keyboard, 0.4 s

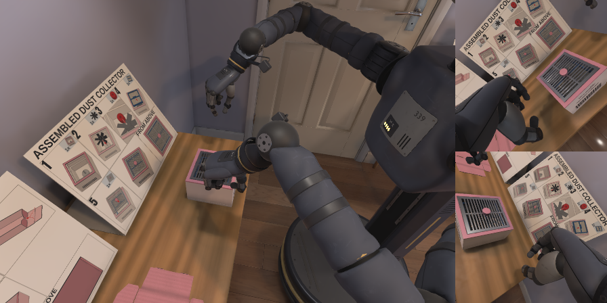R -7 479 679, 0 100 -1, -89 0 -46, 7, tips 15 31 125, 15 63 126, 6 44 75, -10 40 66, -22 39 60. L 6 491 391, 0 100 1, 91 0 -41, 20, tips 17 -22 107, 17 -72 108, 6 -43 74, -10 -41 64, -21 -39 59. Camera 1383, 2 69 72, 100 -3 0

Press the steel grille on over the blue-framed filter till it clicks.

R> x1 L> d12 r10 s43 q5 ring 0 1 1
